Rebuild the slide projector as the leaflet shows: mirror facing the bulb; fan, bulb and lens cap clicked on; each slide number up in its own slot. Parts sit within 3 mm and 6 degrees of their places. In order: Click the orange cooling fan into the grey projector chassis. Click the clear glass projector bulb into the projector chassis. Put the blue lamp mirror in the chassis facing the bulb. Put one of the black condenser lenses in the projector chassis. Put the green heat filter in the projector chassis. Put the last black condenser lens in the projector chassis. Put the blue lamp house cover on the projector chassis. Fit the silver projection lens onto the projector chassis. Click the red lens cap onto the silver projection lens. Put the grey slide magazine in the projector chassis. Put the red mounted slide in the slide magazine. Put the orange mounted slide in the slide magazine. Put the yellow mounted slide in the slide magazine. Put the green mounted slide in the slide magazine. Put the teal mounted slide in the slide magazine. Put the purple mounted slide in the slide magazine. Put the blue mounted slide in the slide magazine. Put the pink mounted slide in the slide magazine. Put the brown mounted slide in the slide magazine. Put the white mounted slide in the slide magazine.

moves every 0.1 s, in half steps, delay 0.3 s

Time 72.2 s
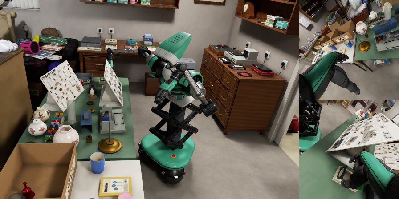C527 R427718785499600499510499400042t515508625i515585626m506543574r490540566l479539559e502659802 L537662568500600500579500561096t515512623i521394624m504394625r487393622l472396602e613677576

hold
hold
R501498502t500502500i500499500
Rt500504500i500497500
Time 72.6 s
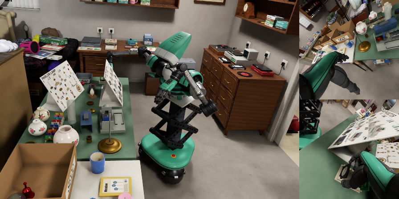C527 R427723785498600499510499400042t515508625i515585626m506543574r490540566l479539559e502660802 L537662568500600500579500561096t515512623i521394624m504394625r487393622l472396602e613677576

Rt500504500
Rt500504500i500497500
Rt500504500i500497500
Ri500496500
Rt500503500i500495500
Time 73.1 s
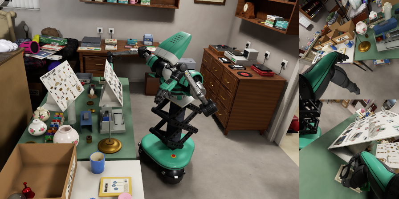C527 R427723785498600499510499400036t515512625i515582626m506543574r490540566l479539559e503660802 L537662568500600500579500561096t515512623i521394624m504394625r487393622l472396602e613677576

Rt500500499i500499500
Rt500506499i500495499m501500499r500500499l500500499
Rt501512499i501489499m501500497r500500497l500500497
Rt501514499i501486498
Rm500500497r500500497l501501497
Rt501516498i502484498m500500497r500500497l501501498
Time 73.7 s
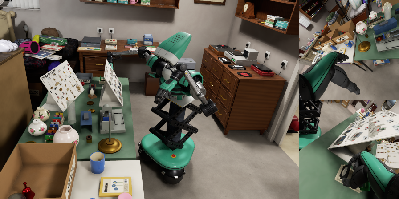C527 R427723785498600499510499400032t515514624i515579626m506543573r490540565l479539558e503660802 L537662568500600500579500561096t515512623i521394624m504394625r487393622l472396602e613677576

Rm500500497r500500497l501501498
Rm500500497r500500497l500500498
R500496500
R500478500m500500497r500501497l500500498
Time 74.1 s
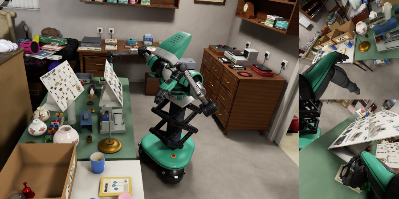C527 R427723785498600499510499400031t515515624i516579626m507543569r490540561l479540555e503660802 L537662568500600500579500561096t515512623i521394624m504394625r487393622l472396602e613677576

R500458500
R504440505m500500497l500501498
R510432510m500501498r499501499
R530428520500500497500
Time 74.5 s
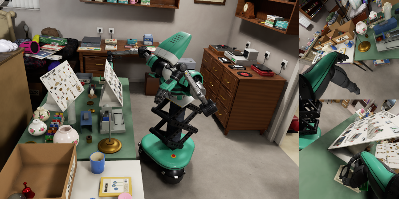C527 R427719785498600499510499400031t515515624i516579626m507543566r490541558l479540552e503659802 L537662568500600500579500561096t515512623i521394624m504394625r487393622l472396602e613677576

R548428521499500496500
R556434501499498496500m500501499r500501499
R556444471499496498500
R549456438500494500500
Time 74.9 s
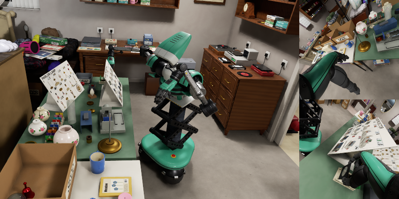C527 R433704788499600499510499400031t515515624i516579626m507544564r490541557l478541551e509656804 L537662568500600500579500561096t515512623i521394624m504394625r487393622l472396602e613677576

R542466413500492500500
R534474399
R528480394497496500500
R521484392
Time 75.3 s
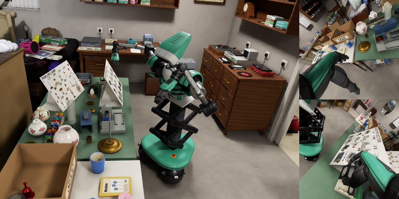C527 R444694777499600499514500401032t515515624i516579626m507545563r490542556l478541551e519653806 L537662568500600500579500561096t515512623i521394624m504394625r487393622l472396602e613677576

R518484391
R513484390498504501500
R509484388498506501500
R506484388497510502500
